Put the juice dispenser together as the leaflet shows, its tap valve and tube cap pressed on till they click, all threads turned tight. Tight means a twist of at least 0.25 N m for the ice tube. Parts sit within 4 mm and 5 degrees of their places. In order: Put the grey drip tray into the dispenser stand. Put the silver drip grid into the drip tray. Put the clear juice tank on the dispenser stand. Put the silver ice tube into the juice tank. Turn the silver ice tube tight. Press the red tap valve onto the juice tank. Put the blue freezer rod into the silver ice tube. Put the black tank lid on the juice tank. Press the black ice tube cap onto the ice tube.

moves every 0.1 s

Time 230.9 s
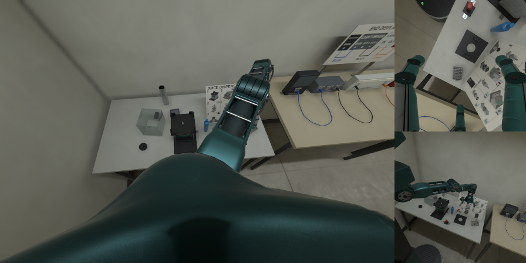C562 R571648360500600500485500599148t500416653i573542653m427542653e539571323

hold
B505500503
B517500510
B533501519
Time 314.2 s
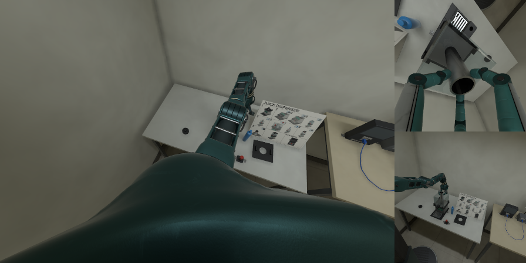C562 R558666379473596509409472530044t500471651i527515652m473516652e530595319

R499499498500562501500t500516494
R498499498500562501500
R498499499500562501500
R498499500500562501500
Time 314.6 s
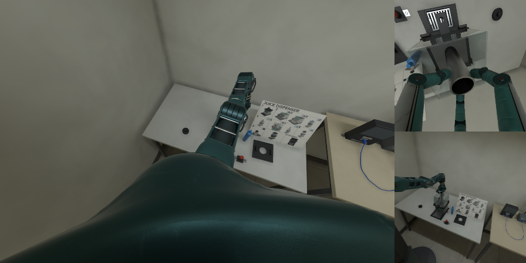C562 R557666378490596527465472589044t500471651i527515652m473516652e530595319

R498499500500562501500
R498499501501561501500i479488490m522488490
R499499502501561501500
R499499502501561501500
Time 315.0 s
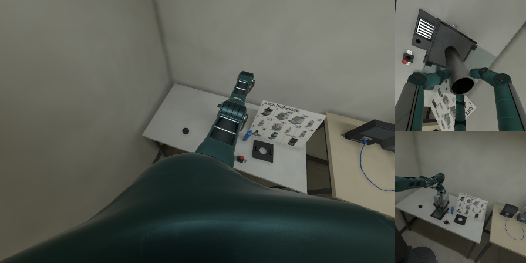C562 R557666378514596525545471585044t500471651i527515652m473516652e530594319

R500499503501562501500
R500499503502562501500
R501499503502562501500
R502499503502562500500
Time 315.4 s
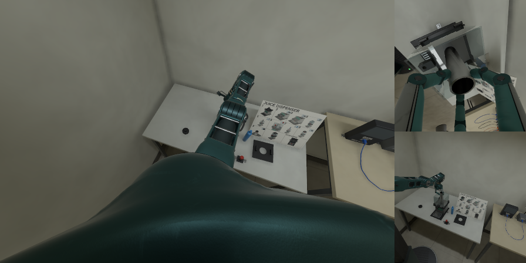C562 R556666378528596506593471521044t500471651i527515652m473516652e530594319

R503499503501563500500
R503499502501563500500
R504499502502562500500
R504499501502562500500
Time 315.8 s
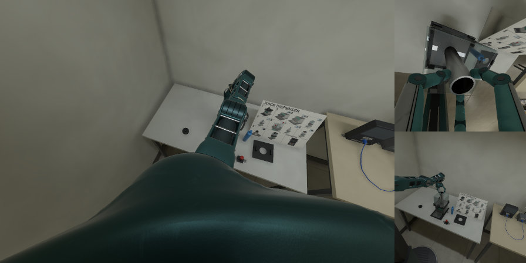C562 R556666379523596482576471442044t500471651i527515652m473516652e530593319

R504499501501562500500
R504499500501562500500
R504499499501560499500
R504499499501555499500
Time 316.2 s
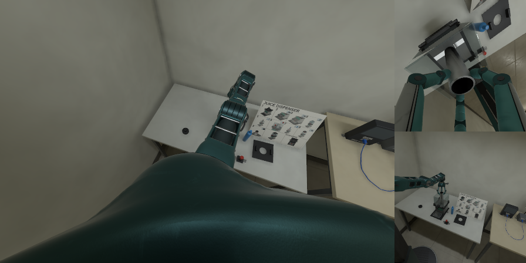C562 R557666379501596472506472404044t500470652i526515652m473516652e530594318

R503499499501544499500
R502499499500525499500
hold
hold
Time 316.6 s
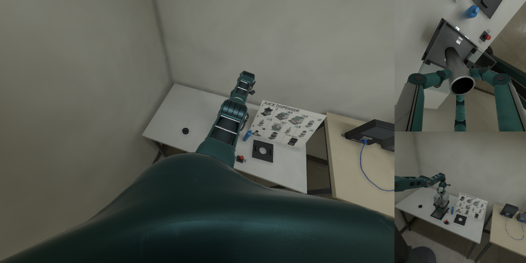C562 R557666379493596473476472407044t500471652i526515652m473516652e530593319

hold
R501499499500498500500t500510497i487492495m514493495
R501499499500496500500t500502499i498499499m502499499
R500499499500495500500t500499500i501500500m499500500
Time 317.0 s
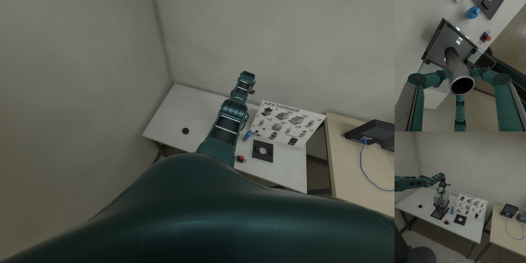C562 R557666379493596473478472407047t500469652i527516652m472516652e531593319

R500499499500492499500t500499500i501501500m499500500
R499499499500477499500t500498500i502501500m499501500
R498499499500461500500t500498500i502501500m499501500
R497500499500448500500t500497500i503502500m497502500
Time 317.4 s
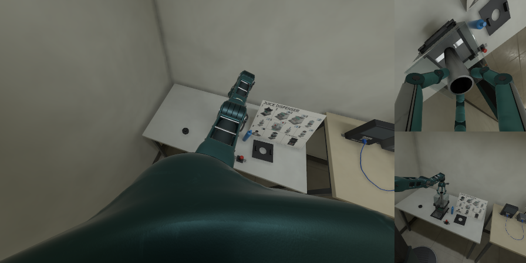C562 R557666379505596472515472405052t500466652i529517652m470517652e530594319

R497500499500442500500m498501500
R497500499500439500500t500498499
R498500498500439500500
R499500498500439500500t500499500i501501500
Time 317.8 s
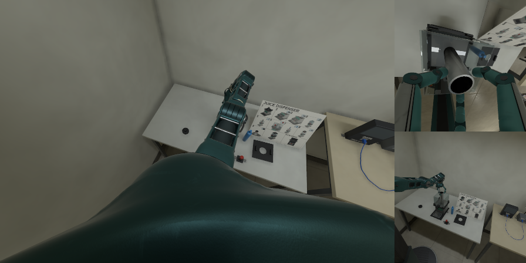C562 R556666379525596486581471449056t500464651i531518652m468518652e530595319

R500500497499439500500t500499501m499500500
R500499498499439500500
R500499497499439500500
R500500497500439500500
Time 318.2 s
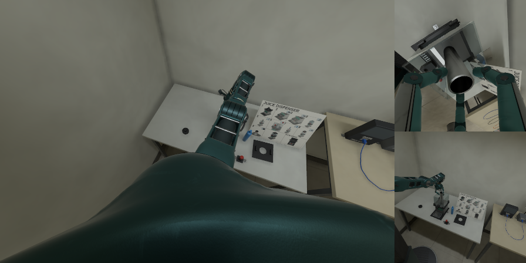C562 R557666379528596509591471529058t500463652i532518652m468519652e530594319

R501500497500439500500
R501500497499439500500
R502499498499439499500
R502499499499439499500t500499500i501500500
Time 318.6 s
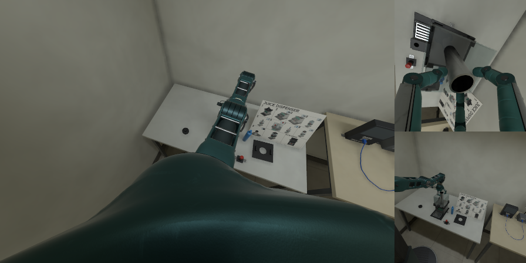C562 R557666378512596527537471588058t500463652i532518652m468519652e530594319

R501500500500439499500
R501500501500439500500
R501501500499439500500
R502499501499439499500
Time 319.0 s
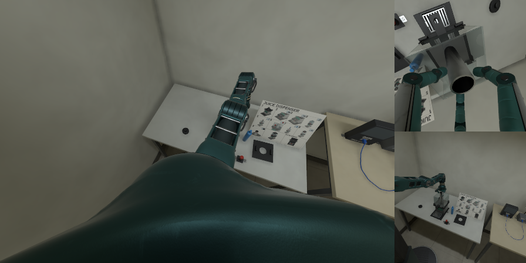C562 R557666378487596526457471586059t500462652i532519652m468519652e531594319

R502499502500439499500
R501500503500439499500
R501500503500439499500
R500500503500439499500
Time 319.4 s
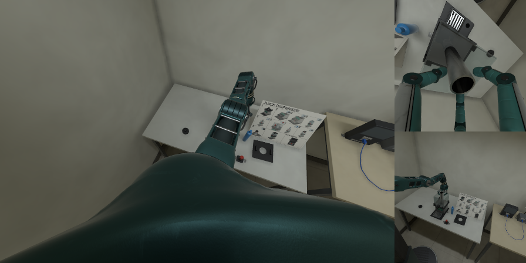C562 R558666379472596507407471523059t500462652i533519652m468519652e531593320

R500500503500439499500
R499500502500439499500
R499500502500440500500
R499501502501444500500
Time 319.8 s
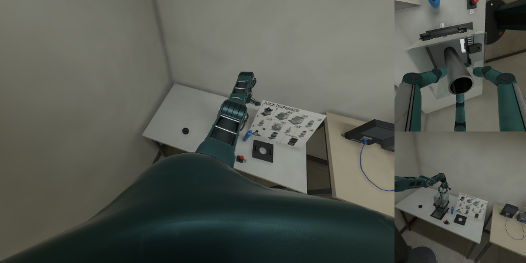C562 R557666379477596483422471445059t500462652i533519652m468519652e530594319

R500500503501452499500
R500501501501470499500
R500499501500488500500
R500500499
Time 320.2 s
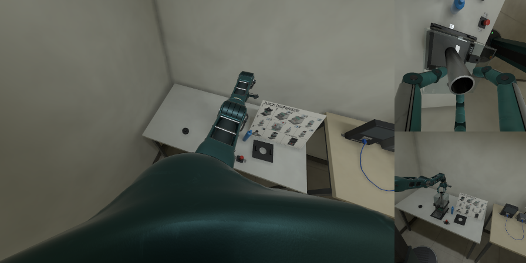C562 R557666379484596477447472420059t500462652i533519652m468519652e530594319

hold
Rt500503500i498499500m502499500
R500500500501501500500t500505500i497498500m504498500
R500500499501502500500
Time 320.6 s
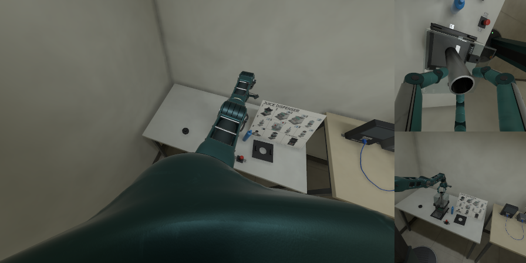C562 R557666379484596478446473421053t500465652i531518652m470517652e530594319

R500501499500502500500t500505500i497498500m504498500
R501500499500505500500t500505500i497498500m504498500
R501500499500521500500t500501500i497498501m499500500
R501500498500539500500i500500501m501499500
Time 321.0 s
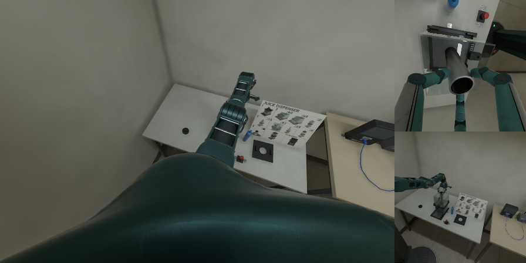C562 R558666379480596481431473433049t500468653i528516653m470517653e530596318

R501500497500552501500t500511496i488493495m514492494
R501500497500558501500t500522492i476486488m527485488
R501500497500561501500t500525489i472484484m531482483
R500499497500562500500t500522491i475485487m528484486
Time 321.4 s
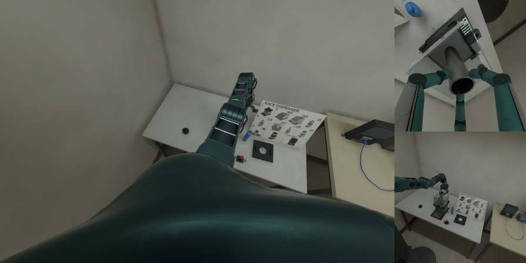C562 R558666378472596503404472504044t500471651i526515651m473516652e530596318

R500499497500562500500t500519492i477486488m526485487
R499499498500561501500t500518493i478487489m525486488
R499499498500561502500t500517493i479488490m524486489
R499499499500561502500m523487489
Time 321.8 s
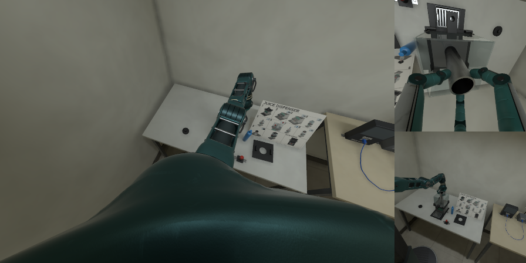C562 R557666378483596524441471576044t500471651i526515652m473516652e530596318

R498499499500562502500t500516494
R498499500501562501500i479488491m523487490
R499499501501562501500
R499499501501561502500
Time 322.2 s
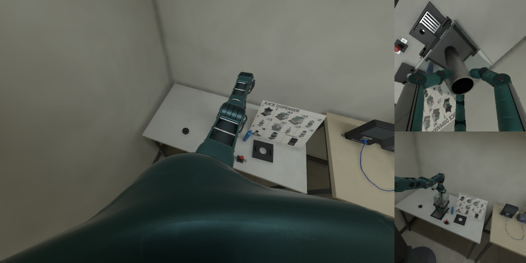C562 R557666378507596528520471594044t500471652i527515652m473516652e530596319

R499499502501561502500i480489491m522488490
R500499502501562501500t500516494m522488490
R500499502502562501500t500515495i480489491m521489491
R501499502502563501500
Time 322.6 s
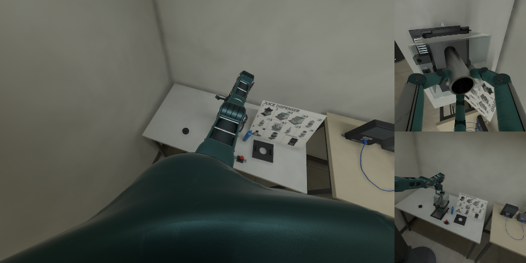C562 R556666378526596514584470546045t500470652i527515652m473516652e530595318

R502499503502562501500m521489491
R502499502502562501500i481490491m520489491
R503500502502562501500i482490492m520490492
R503500502502562501500t500515495m519490492
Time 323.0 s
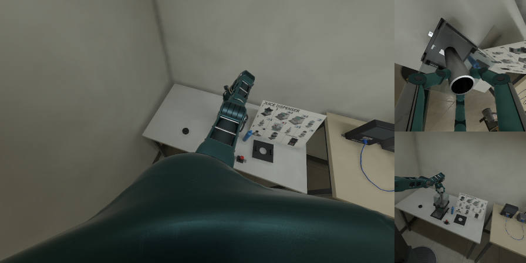C562 R556666378527596490589471465045t500470652i527515652m473516652e530595318

R504499501501563500500m519490492
R504500501501563500500m519491492
R504500500501562500500t500515495i483490493m519491492
R504500500501561500500t500514495m518491492
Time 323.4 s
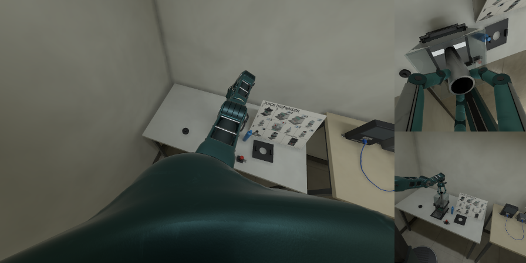C562 R557666379509596473531472409045t500470652i526515652m473516652e531594318

R504500499501557499500i484491493m518491492
R503500499501550499500m518491492
R502500499501531499500m519491492
Rm519491492
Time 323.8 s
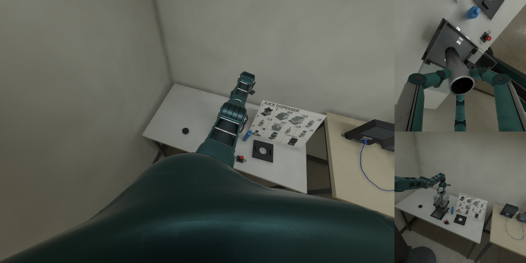C562 R557667379493596474476473407045t500470652i526515652m473516652e530595318

Rm519490492
Rm519490492
Rt500511496i488493495m515493494
R501499499500498500500t500504499i496498499m505497499
R501499499500496500500t500499500i501500500m499500500
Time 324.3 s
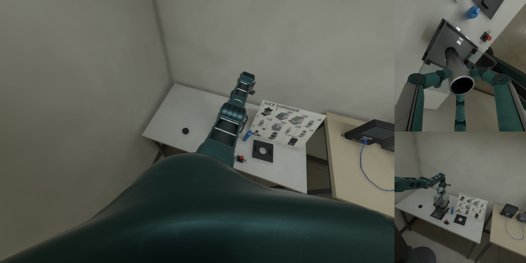C562 R557666379493596474477473407046t500469652i527515652m472516652e530596318

R501500499499495500500t500499500i501501500
R500500499500492499500t500498500i502501500m499501500
R499500500500478499500t500498500i502501500m499501500
R498500500500461500500t500496500i504502500m497502500
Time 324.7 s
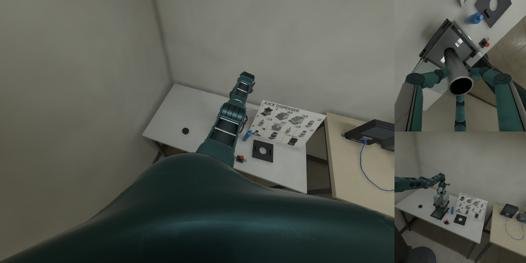C562 R557667379500596472497472404052t500466652i529516652m470517653e530596318

R497499500500448500500t500495500i504502500
R497500499500442500500
R497500499500439499500t500499500i502501500
R498499499500438500500
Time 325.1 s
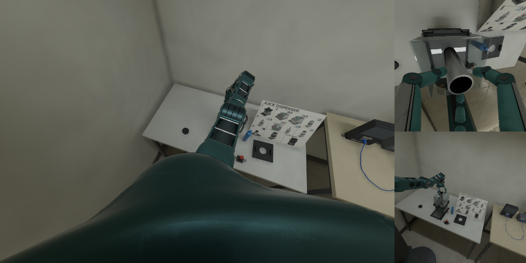C562 R557666379521596481568472432059t500462652i532518652m467519653e530596318

R498500498500438500500
R500499498500439500500
R500500497499439499500
R500500497499439499500
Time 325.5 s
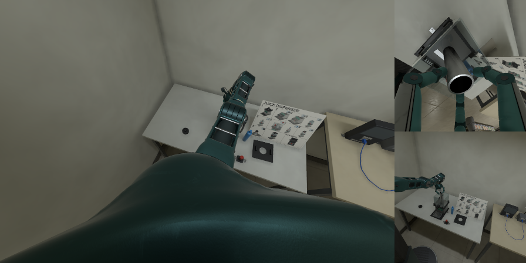C562 R557666379529596504595471509059t500462652i532519652m467519653e530595319

R500500497499439500500
R501500497499440500500
R501499498500440499500
R501500498500439499500
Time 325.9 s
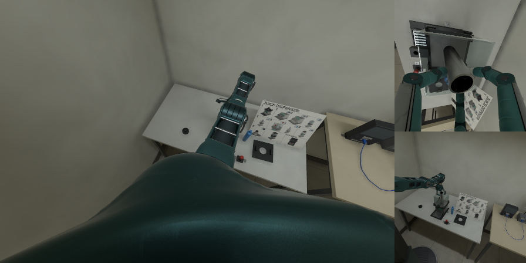C562 R557666378517595525556470578059t500462652i532519652m467519653e530595319

R502500498499438499500
R502499500499439499500
R501499501499439499500
R501500501500439499500
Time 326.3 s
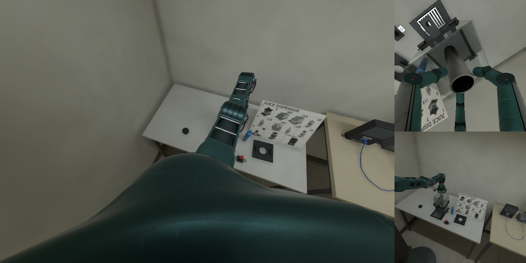C562 R557666378493596529476470593059t500462652i532519652m467519653e530595319

R502500501500439499500
R502501501499439499500
R501500502499439499500
R500500502500439499500
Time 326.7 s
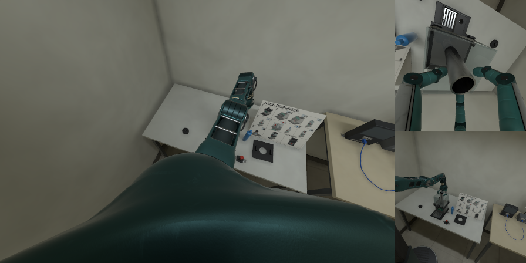C562 R557666378474596513414471542059t500462652i532519652m467519653e531594319

R500500503500439499500
R500500503500439499500
R500500503500440499500
R500500503501440499500
